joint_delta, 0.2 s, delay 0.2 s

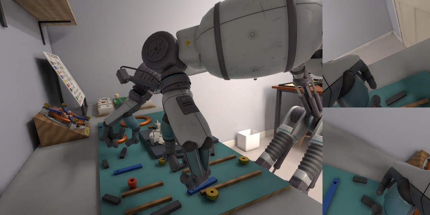R joints 114 19 -84 83 45 -88 82, 885 34 41, -1 -1 -100, 95 -30 -1, 11, tips 24 36 133, 26 80 135, 8 55 93. L joints 132 46 -103 92 76 -105 143, 802 336 89, 9 -12 -99, 15 -98 14, 7, tips 24 -38 133, 26 -78 135, 8 -54 92. Torso joints 362. Base. Camera 923 626 313, -30 -92 -25, -94 33 -9

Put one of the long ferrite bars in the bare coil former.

R483497486491485523513499t500500500i500500500m500500500 L498500499499500501500499t500500500i500501500m500500501 T502 B500500500
